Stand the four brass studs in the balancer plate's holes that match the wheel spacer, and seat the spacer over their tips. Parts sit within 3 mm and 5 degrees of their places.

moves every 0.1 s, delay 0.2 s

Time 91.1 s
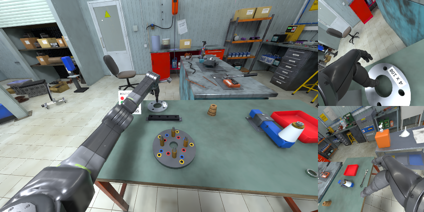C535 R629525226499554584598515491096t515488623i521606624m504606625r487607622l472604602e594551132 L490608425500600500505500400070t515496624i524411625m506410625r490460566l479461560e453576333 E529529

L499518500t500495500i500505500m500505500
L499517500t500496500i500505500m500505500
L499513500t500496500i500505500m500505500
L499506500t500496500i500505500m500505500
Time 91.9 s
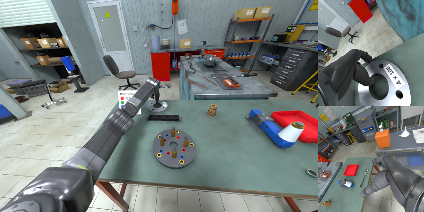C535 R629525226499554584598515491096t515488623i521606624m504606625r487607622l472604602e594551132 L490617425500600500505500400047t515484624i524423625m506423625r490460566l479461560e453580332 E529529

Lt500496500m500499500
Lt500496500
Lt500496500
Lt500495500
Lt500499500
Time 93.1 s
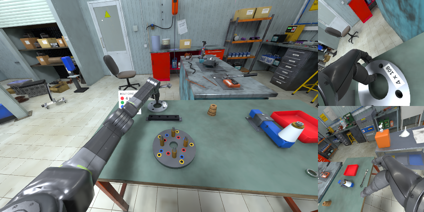C535 R629525226499554584598515491096t515488623i521606624m504606625r487607622l472604602e594551132 L490617425500600500505500400036t515477624i523425625m506426625r490460562l479461557e453580332 E529529

L500486500497500499500r500500497l500500498
L500477499497500499500
L501472496497500500500
L502468492t505459483i497521495m500518494r499499498l500499498
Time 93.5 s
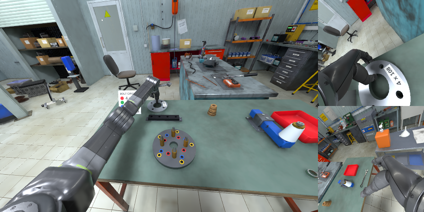C535 R629525226499555584598515491096t515488623i521606624m504606625r487607622l472604602e594551131 L490615424500600497505497400036t515478624i524427625m506427624r491460559l479460553e454578332 E529529

L502470490
L501475492
L500485494i498521494r500498499l500499499
hold
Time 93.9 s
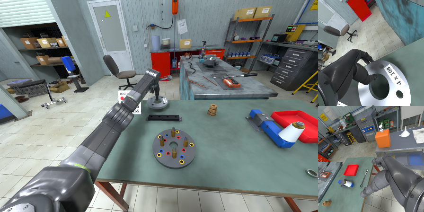C535 R629525226499554584598515491096t515488623i521606624m504606625r487607622l472604602e594551132 L491604422500600496505496400036t515478625i524427625m506427624r490460557l479459551e454574333 E529529

L499496498
hold
hold
L499497499498500500500
L499497498
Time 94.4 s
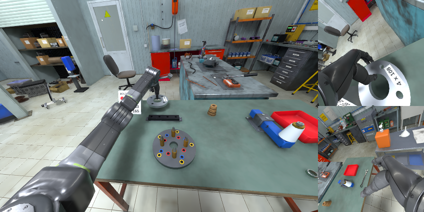C535 R629525226499555584598515491096t515488623i521606624m504606625r487607622l472604602e594551132 L491602421500600496505496400036t515478625i524427625m507427624r490458556l478458551e453574333 E529529

L502496493499502500500
L504495485499505499500
L508494475499508499500e480512498
L510492467499510499500
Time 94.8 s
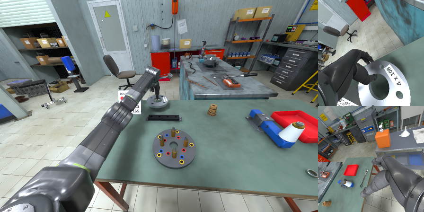C535 R629525226499555584598515491096t515488623i521606624m504606625r487607622l472604602e594551132 L492602420500600495503495400036t515478625i524427625m507427624r490458556l478458551e453574333 E529529

L514491459498513500500
L516490453498515500500
L518490450498516499500
L518490449498516499500
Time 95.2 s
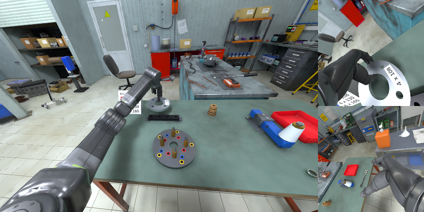C535 R629525226499554584598515491096t515488623i521606624m504606625r487607622l472604602e594551132 L496600407500600495489495401036t515478625i524427625m507427624r490458556l478458551e445580332 E529529

L517490449498516499500
L518490449498516499500
L517490449498516499500e492505497
L518490450497516500500
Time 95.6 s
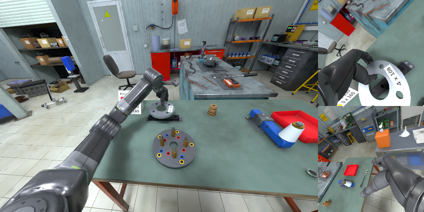C535 R629525226499554584598515491096t515488623i521606624m504606625r487607622l472604602e594551132 L503597387499600495468495406036t515478625i524427625m507427624r490458556l478458551e438586330 E529529

L518490450497516500500
L518490450498516500500
L518491450498516499500
L518492450498517500500
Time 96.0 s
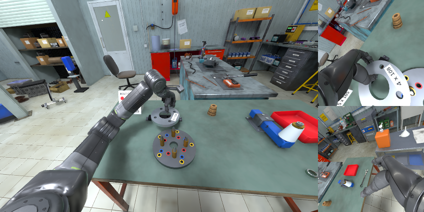C535 R629525226499554584598515491096t515488623i521606624m504606625r487607622l472604602e594551132 L510595367498600494448494415036t515478625i524427625m507427624r490458556l478458551e436588329 E529529

L519493450498517500500e505497502
L517494452498517500500e502492503
L515497457498516500500e503494503
L512500464498514500500
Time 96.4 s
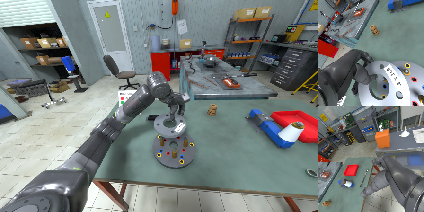C535 R629526226499554584598516491096t515488623i521606624m504606625r487607622l472604602e594551132 L517593348498600494430494429036t515478625i524427625m507427624r490458556l478458551e438590328 E529529

L509504476498511500500
L505504486498507500500
L502503494499504500500
L500500498
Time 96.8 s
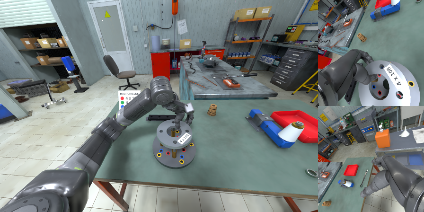C535 R629525226499554584598515491096t515488623i521606624m504606625r487607622l472604602e594551132 L522594335497600493419494442036t515478625i524427625m507427624r490458556l478458551e439589329 E529529

hold
L499498501499500501500
hold
hold
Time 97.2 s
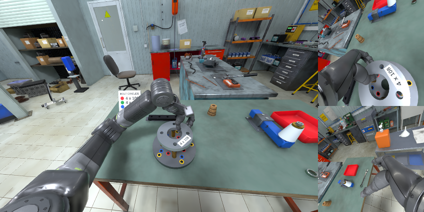C535 R629525226499554584598515491096t515488623i521606624m504606625r487607622l472604602e594551132 L522595334497600493417494444036t515478625i524427625m507427624r490458556l478458551e439590328 E529529

L498498501
L498500502500499501500
L497501502
L497503502t505458482r500499500
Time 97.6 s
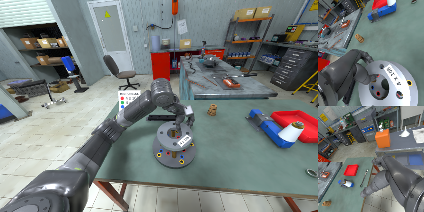C535 R629525226499554584598516491096t515488623i521606624m504606625r487607622l472604602e594551132 L522595334497600493417494444036t515478625i524427625m507427624r490458556l478458551e439590328 E529529

L498503501
L499503501
L499503500
L499504500
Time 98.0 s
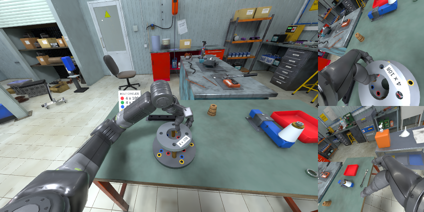C535 R629525226499554584598515491096t515488623i521606624m504606625r487607622l472604602e594551132 L522597335497600493418494443036t515478625i524427625m507427624r490457556l478458551e438591328 E529529

L499504500
L499503500
L499503500
L499503500
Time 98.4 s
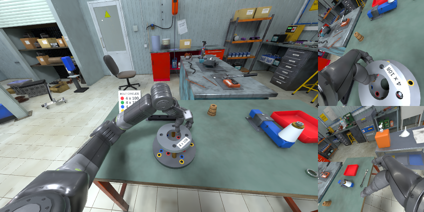C535 R629525226499554584598515491096t515488623i521606624m504606625r487607622l472604602e594551132 L522599335497600493418494443036t515478625i524427625m507427624r490457556l478458551e437592327 E529529

L499504500
L499504500
L499503501
L499503501
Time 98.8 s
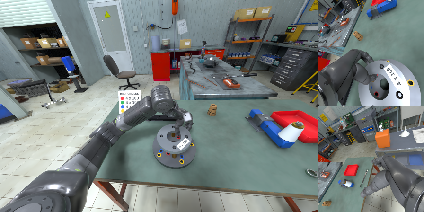C535 R629525226499554584598515491096t515488623i521606624m504606625r487607622l472604602e594551132 L522601335497600493418494443036t515478625i524427625m507427624r490457556l478458551e437593327 E529529

L499502501
hold
hold
L499501500500500500500t503477494i498511498m499509498
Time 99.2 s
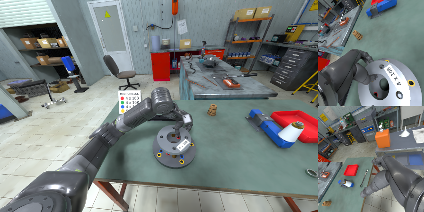C535 R629525226499554584598515491096t515488623i521606624m504606625r487607622l472604602e594551132 L522603335497600493418494443036t515478625i524427625m507427624r490457556l478458551e436594326 E529529

L499500500t501500500i500501500m500501500
L499499500t500501500i500499500m500499500
Lt500501500i500498500m500498500
L499499500t500501500i500498500m500498500
L499497500t500501500i500497500m500498500
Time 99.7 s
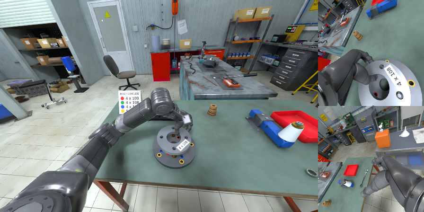C535 R629525226499554584598515491096t515488623i521606624m504606625r487607622l472604602e594551132 L522603335497600494418494443040t515480625i524426625m506426625r490457556l478458551e436594326 E529529

L499493501t500509499i500492500m500492500r500502503l500501503
L499487501t500513499i500488500m500487500r500503504
L497479501t500510500i499492500m500490501r500502506l501502506
L494472500t500504500i499498500m500497500l500501504
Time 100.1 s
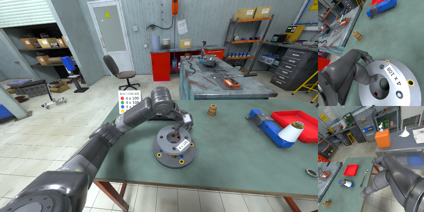C535 R629525226499554584598515491096t515488623i521606624m504606625r487607622l472604602e594551132 L521602335497600493418494443047t515483625i524421625m506422625r490458557l478459551e436594327 E529529

L484467501500500495500m500502500l500500503
L474466501500500489500t500499500r500500502l500500502
L463467501500500484500r500500502l501501502
L460469501499500483500r500500502l501500501
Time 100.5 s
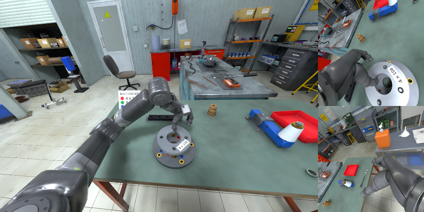C535 R629526226499554584598516491096t515488623i521606624m504606625r487607622l472604602e594551132 L519592335499600494418495443064t515493624i524414625m506413625r490460563l478460557e436589329 E529529

L461473501499500484500r500500502l500500501
L466477501499500486500l500500501
L475484501500500490500
L484489501500500493500
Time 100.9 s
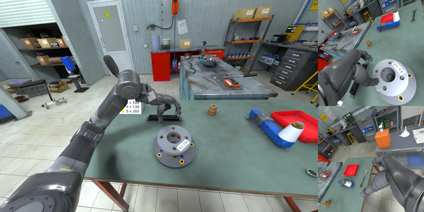C535 R629525226499554584598515491096t515488623i521606624m504606625r487607622l472604602e594551132 L506580335520598493419513443063t515492624i523414626m506414625r490460565l479461559e419589323 E529529

L492494501
hold
hold
hold
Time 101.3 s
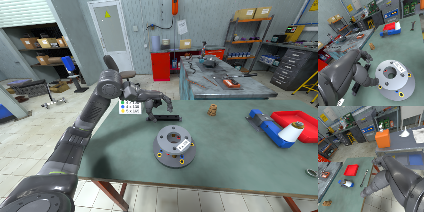C535 R629525226499554584598515491096t515488623i521606624m504606625r487607622l472604602e594551132 L499575335531595493421522443063t515492624i523414626m506414625r490460566l479461560e409589318 E529529

hold
hold
L500501502
L501501502
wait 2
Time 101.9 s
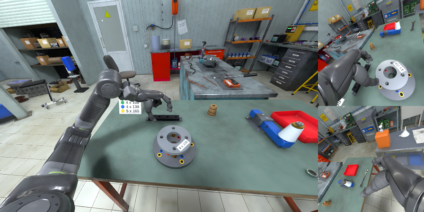C535 R629525226499554584598515491096t515488623i521606624m504606625r487607622l472604602e594551132 L499575336531595493421521443063t515492624i523414626m506414625r490460566l479461560e409589318 E529529

hold
hold
hold
hold
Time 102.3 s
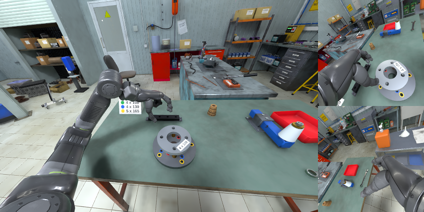C535 R629525226499554584598515491096t515488623i521606624m504606625r487607622l472604602e594551132 L499575336531595493421521443063t515492624i523414626m506414625r490460566l479461560e410589318 E529529

hold
hold
hold
hold
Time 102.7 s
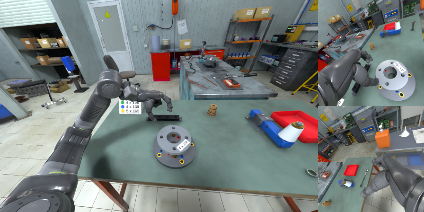C535 R629525226499554584598515491096t515488623i521606624m504606625r487607622l472604602e594551132 L499575336531595493421521443063t515492624i523414626m506414625r490460566l479461560e410589318 E529529

done
